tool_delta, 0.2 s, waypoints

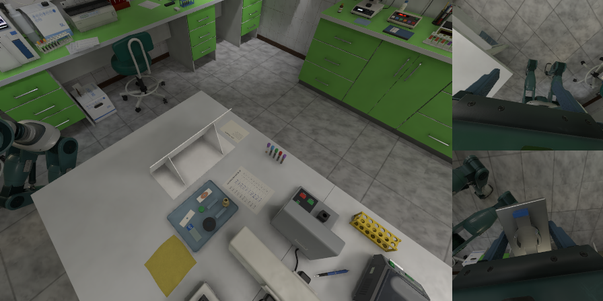R -1420 750 295, 0 100 0, -60 1 -80, 80. L -1006 546 183, 0 100 0, -96 0 27, 110. Base. Camera 860, 1 84 55, 100 -1 0

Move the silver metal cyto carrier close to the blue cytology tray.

R500500495500500500487 L500500500 B538486555
